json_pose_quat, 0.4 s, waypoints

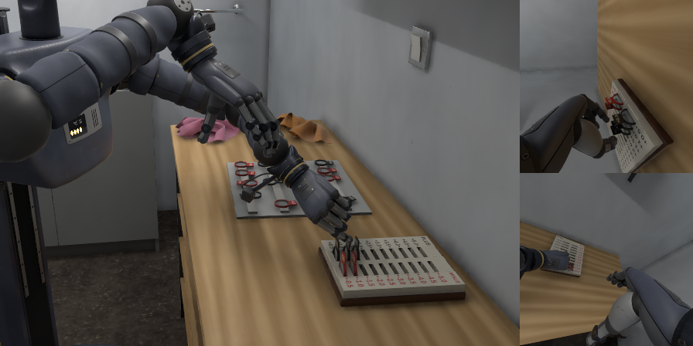R 495 -120 314, 0 0 -100, 100 0 0, 96, tips 15 -12 123, 21 106 124, 4 106 125, -13 107 122, -28 104 102. L 657 59 86, 70 29 -65, -40 92 -1, 16, tips 15 -26 124, 16 -69 125, 7 -43 71, -10 -41 63, -22 -41 56. Base. Camera 782 -933 627, -27 88 -39, 95 30 3
{"right": {"position": [0.495, -0.120, 0.314], "rotation": [0.000, -0.707, -0.707, 0.000], "gripper": 0.096, "thumb": [0.015, -0.012, 0.123], "index": [0.021, 0.106, 0.124], "middle": [0.004, 0.106, 0.125], "ring": [-0.013, 0.107, 0.122], "little": [-0.028, 0.104, 0.102]}, "left": {"position": [0.657, 0.059, 0.086], "rotation": [0.409, -0.188, 0.890, 0.078], "gripper": 0.016, "thumb": [0.015, -0.026, 0.124], "index": [0.016, -0.069, 0.125], "middle": [0.007, -0.043, 0.071], "ring": [-0.010, -0.041, 0.063], "little": [-0.022, -0.041, 0.056]}, "base": [0.000, 0.000, 0.000]}

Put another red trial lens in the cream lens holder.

{"right": {"position": [0.494, -0.119, 0.314]}, "left": {"position": [0.563, 0.183, 0.116], "rotation": [0.230, -0.187, 0.955, 0.035], "thumb": [0.015, -0.025, 0.124], "index": [0.015, -0.068, 0.126], "middle": [0.007, -0.043, 0.074], "ring": [-0.010, -0.040, 0.066], "little": [-0.021, -0.039, 0.060]}}
